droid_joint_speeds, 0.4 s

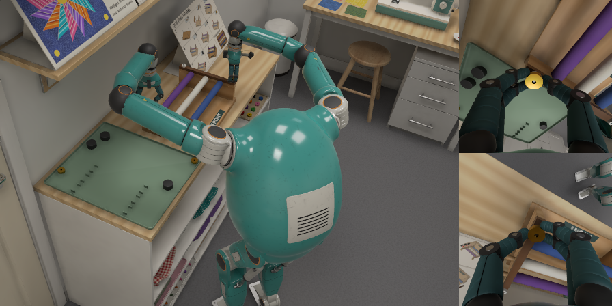R joints 106 42 -66 69 -91 98 70, 595 -106 143, 1 0 -100, -94 34 -1, 17, tips 0 -18 145, 12 16 146, -12 17 146. L joints 109 73 -82 89 -78 87 -68, 548 285 142, 0 1 -100, -30 -95 -1, 17, tips 0 17 145, 12 -17 147, -12 -17 146. Torso joints 430. Base. Camera -943 758 1403, 62 -36 -70, -43 -90 8

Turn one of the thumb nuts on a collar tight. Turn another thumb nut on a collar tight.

[-0.02, -0.02, 0.00, -0.01, -0.02, 0.00, 2.07, 0.98, 0.000, 0.000, 0.000, 0.000, 0.000, 0.000, 0.000, 0.000, 0.000, -0.10, -0.01, 0.11, -0.01, -0.03, 0.04, -2.06, 0.99, 0.000, 0.000, 0.000, 0.000, 0.000, 0.000, 0.000, 0.000, 0.000, 0.004, 0.000, 0.000, 0.000]
